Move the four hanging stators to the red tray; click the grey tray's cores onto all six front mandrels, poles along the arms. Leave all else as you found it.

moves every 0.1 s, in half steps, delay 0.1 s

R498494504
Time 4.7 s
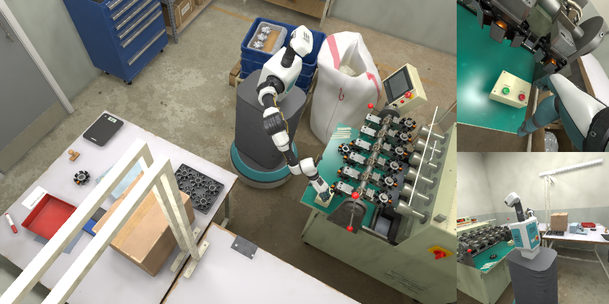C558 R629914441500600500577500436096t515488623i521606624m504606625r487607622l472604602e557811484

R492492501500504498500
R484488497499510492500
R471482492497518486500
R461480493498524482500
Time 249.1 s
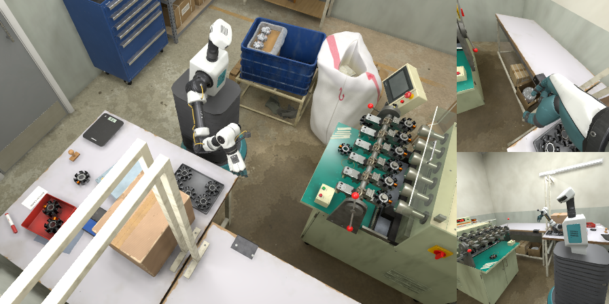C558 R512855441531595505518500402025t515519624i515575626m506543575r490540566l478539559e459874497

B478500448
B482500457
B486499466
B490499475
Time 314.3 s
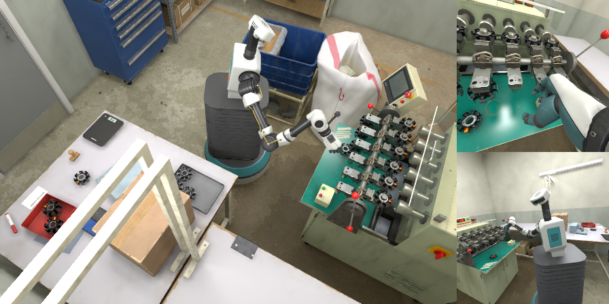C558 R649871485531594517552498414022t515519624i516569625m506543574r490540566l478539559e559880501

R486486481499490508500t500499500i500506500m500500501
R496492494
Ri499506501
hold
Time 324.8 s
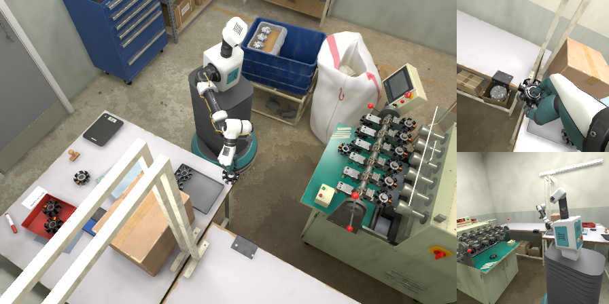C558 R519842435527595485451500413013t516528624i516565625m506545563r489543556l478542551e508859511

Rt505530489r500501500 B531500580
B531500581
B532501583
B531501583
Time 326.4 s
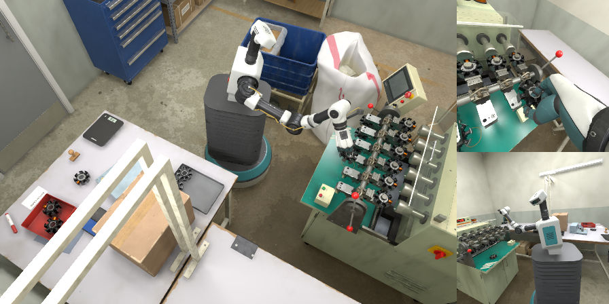C558 R652842466530595504511500401013t518528624i516565625m506545563r490543556l478542551e595859520

hold
hold
Rt500529489
hold
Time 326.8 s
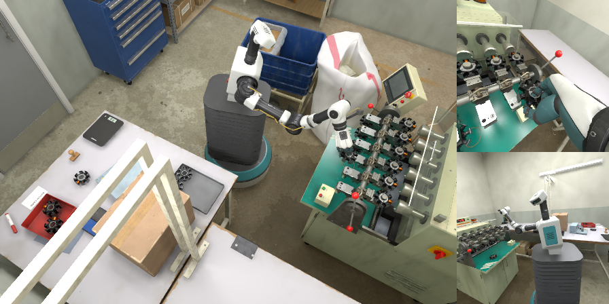C558 R652842466530595504511500401013t518528624i516565625m506545563r490543556l478542551e595859520

hold
hold
R505506514498498500500
R514520525498494500500
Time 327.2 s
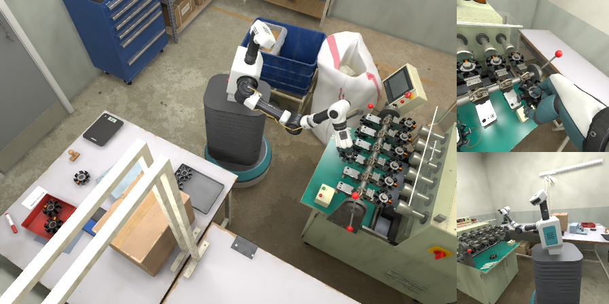C558 R652842466530595504511500401013t517528624i516565625m506545563r490543556l478542551e595859520

R525540540496488500500
R532552547496486500500
R539564557496484500500
R539564559496484500500
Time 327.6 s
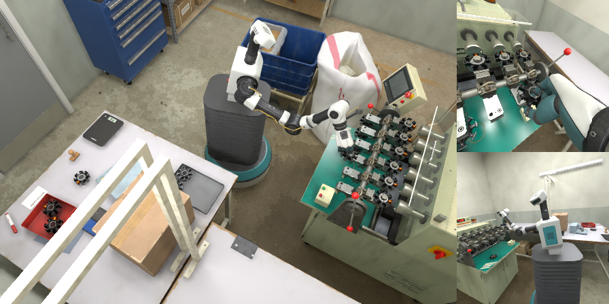C558 R657852474529595504518499402013t517528624i516565625m506545563r490543556l478542551e595868526

R539564561494482501500
R539562559494484501500
R540560549496486500500t500529489
R541554535498488500500
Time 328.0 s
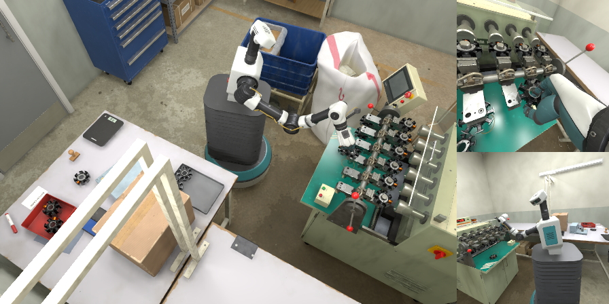C558 R666866485528596504530496405013t517528624i516565625m506545563r490543556l478542551e594878535

R539542511498492500500
R538528495
R527518488
R513512493
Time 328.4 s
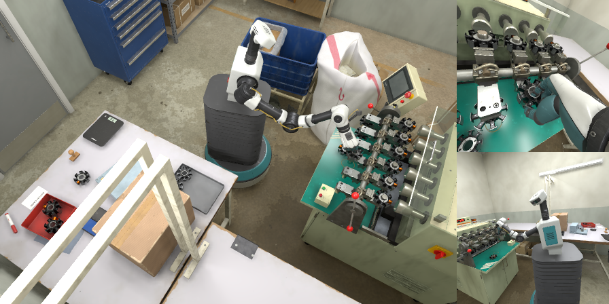C558 R674875487528596505534495406012t515528624i516565625m506545563r490543556l478542551e595878537

R504510498
R498508502
R498504502
hold
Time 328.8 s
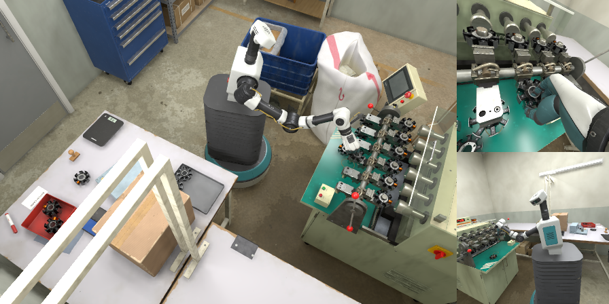C558 R675877486528596505534495406012t515528624i516566625m506545563r490543556l478542551e594879536

hold
Rt501515496i502483495
Rt500499500i500499500
Rt500498500i500502500
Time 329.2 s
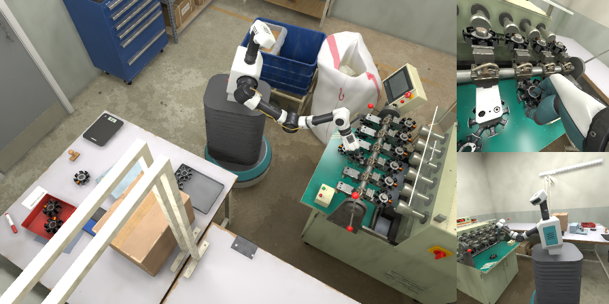C558 R675877486528596505534495406013t515528624i516566626m506545563r490543556l478542551e594879536

Rt500496500i500503500
R498500504t500492500i500507500m500499503r500499502l500499501
Rt500493500i500507499m500499506r500498505l501497503
Rt500496500i499503499r500499504l500499504
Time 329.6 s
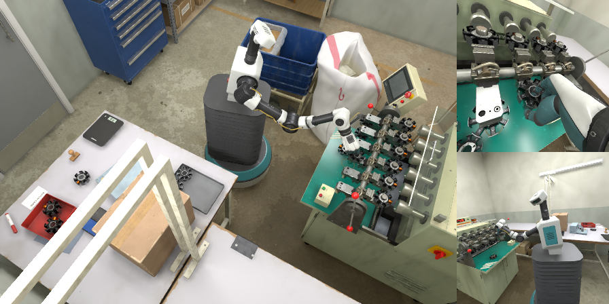C558 R675878486528596505534495406022t515522624i516572626m506545564r490543557l478541551e594879537

Rm500500506r500497504l501499503
Rt500501500i499499500m500500505r500498504l501499505
Rm500499505
R498488502l500500504
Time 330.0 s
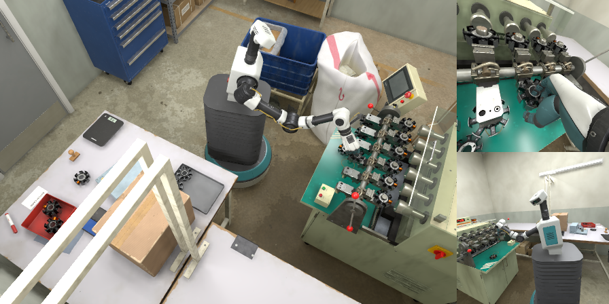C558 R675878486528596505534495406024t515520624i515574625m506544572r490540563l479539557e594879537

R498474502r500500502l500500502
R498462500500500496500
R498460496503502490500
R495466488504504482500r500501501
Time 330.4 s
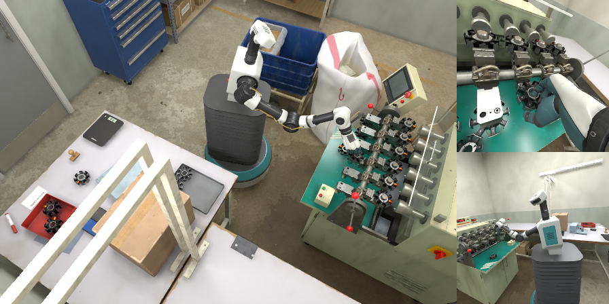C558 R675874486530595505534494406023t515520624i515574625m506543574r490539565l478539559e595877536

R495474482508506473500
R494482480507508467500
R496484480509510465500
R497486482507508467500
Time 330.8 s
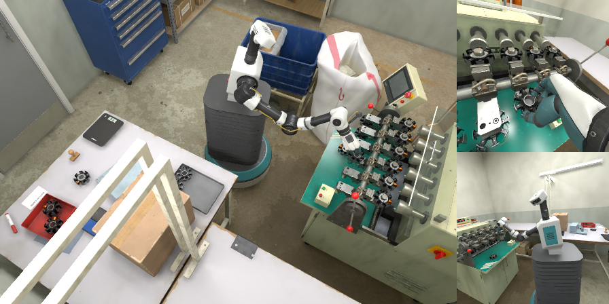C558 R675869482547588508528493404023t515520624i515574625m506543574r490540566l479539559e591881531

R497488486506506473500
R497492492504504482500
hold
hold
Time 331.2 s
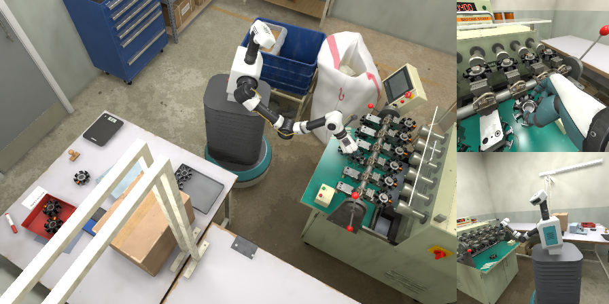C558 R676867479561579509523493403023t515520624i515574625m506543574r490540566l479539559e587885529

R498496502
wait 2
Rt500496501i500504501m500500504r500500501
Rt500487502i501514502m499505522r500498512l501499504
Rt500476501i503523501m497527544r499509538l501501526
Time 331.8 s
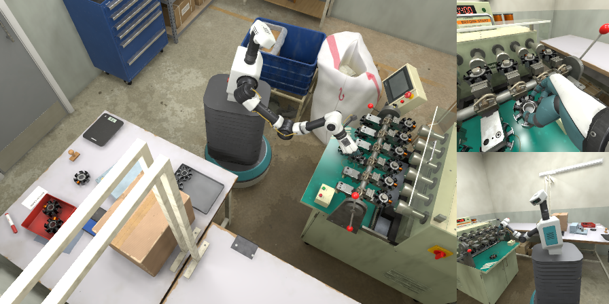C558 R676867479561578509523493403031t515516625i515579626m507543581r490539569l479538560e587885528

Rt500473498i505526498m497552545r495543553l497524546
Rt500480497i505518497m498556527r498566540l492559539
Rm501538507r499550517l492562516
Rm501517500r501528501l496537498
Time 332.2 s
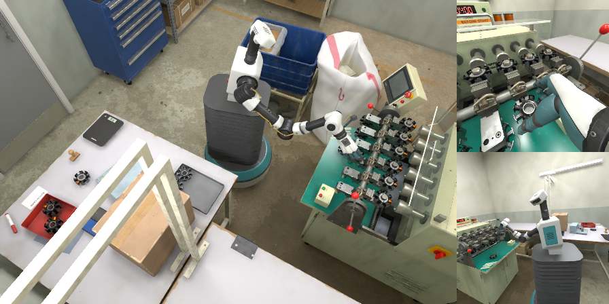C558 R676867479561578509523493403096t515489623i521605624m503600626r487596623l472588609e587885528

Rr500511499l500513495
R498496502498498500500l501504498
R504502502498490500500r500503499
R508510501500484500500
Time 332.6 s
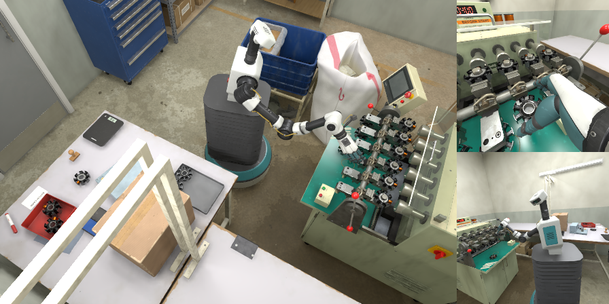C558 R676868479561579510526493404096t515488623i521606624m504606626r487607622l472602603e587885528

R508522501500484500500l500501500
R506528501500490500500l500501500
R502534504l500502499
R500532504500498498500
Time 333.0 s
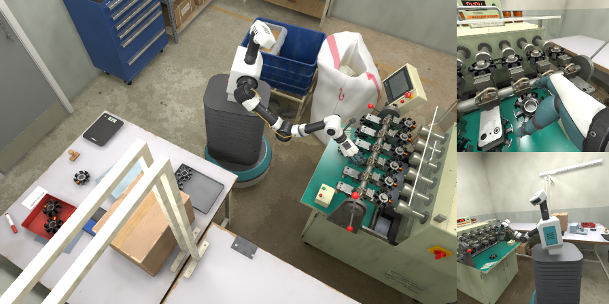C558 R678873479560579515533493406096t515488623i521606624m504606626r487607622l472603603e585887526

R500534504
R500528502
R500516502
hold
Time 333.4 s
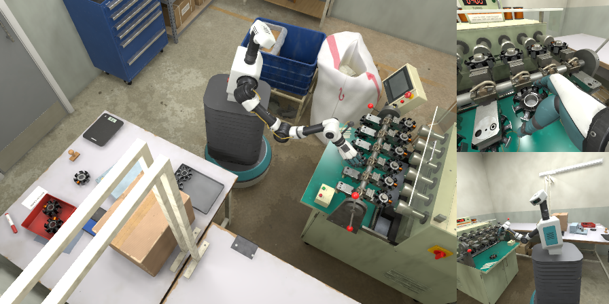C558 R678880479560578515533493406096t515488623i521606624m504606626r487607622l472603603e582891527

hold
hold
Rt500517501m500489499r500488500l500491505
hold
Rt500513501m500489500r500489500l500490504
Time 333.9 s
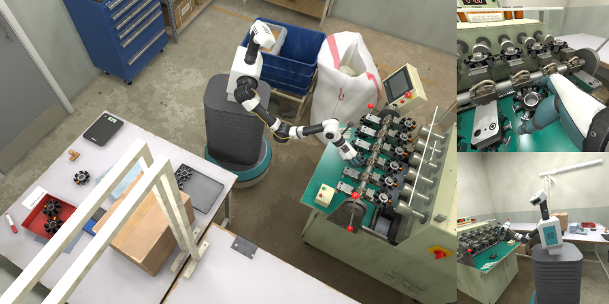C558 R678880479560578515533493406088t515499624i521606624m504598625r488597622l473595607e582891527

Rt500508501i500493502m500499500r500499500l500502499
Rt502531500i499480505m500492501r500502500
Rt504553492i499470505m500486500
Rt504559487i499467504m500483500
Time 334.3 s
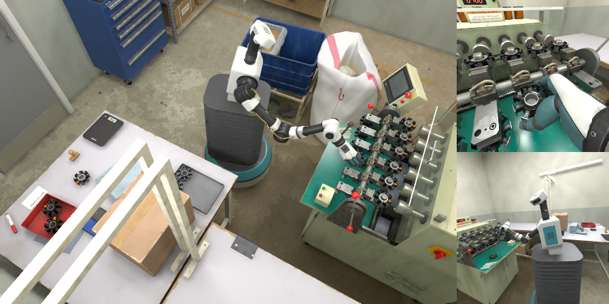C558 R678880479560578515533493406084t515502625i521603625m504597625r487597622l473595607e582890527

Rt504559485i499465504m500481499r500498500l499501500
R496490502r500498500
R492480505
R475474510498504500500
R443478517498508500500
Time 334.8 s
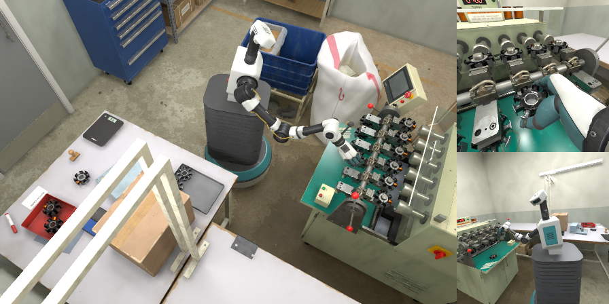C558 R677878479560578515533493406083t514503625i521603625m503598625r488595622l472596607e582891527

R416486523500510500500
R402492526500512500500
R408506526500510500500
R428534522500508500500i498466503m502479498
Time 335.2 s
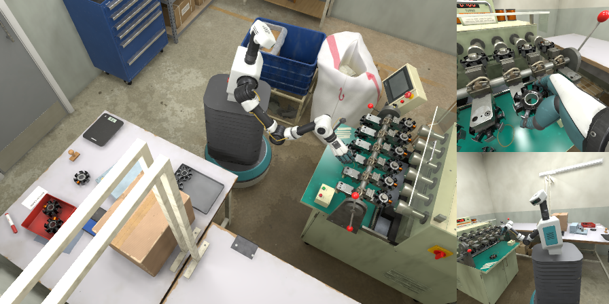C558 R661876483561578510526492404083t514503625i522603625m503598626r488595622l472596607e572900527

R455562514
R479586508500502502500
R494598502
R500604502
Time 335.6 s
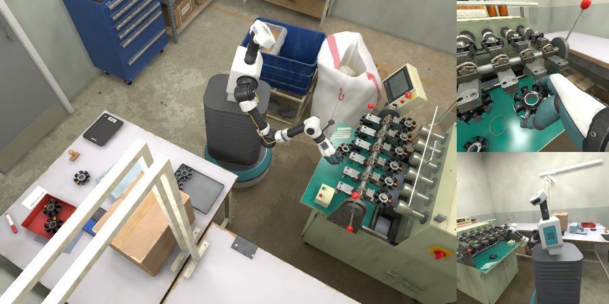C558 R653890485561579509523493403082t514503625i521602625m503598626r488595622l472596607e560909529

R512584499
R534552495
R547520492
R547502492
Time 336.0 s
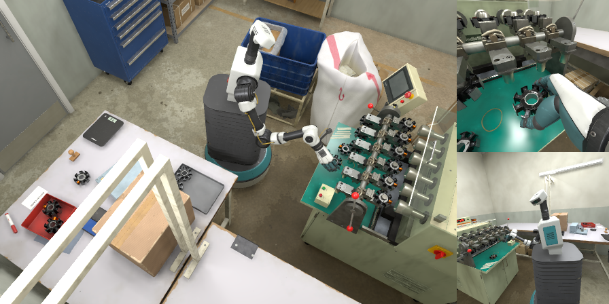C558 R658906484561579509523493403082t514503625i521602625m503598626r488595622l472596607e560911532

R532492493
hold
hold
hold
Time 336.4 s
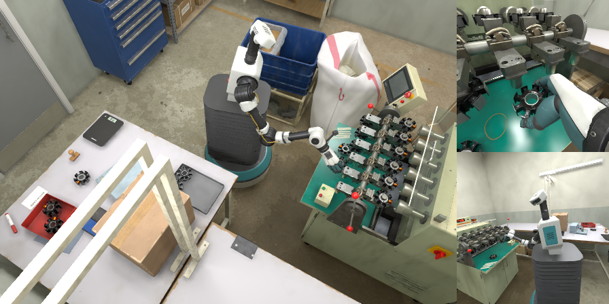C558 R664906483561579509523493403082t514503625i521602625m503598626r488595622l472596607e563909532

hold
hold
R512494501500500498500
R528494498
R540492495500500496500
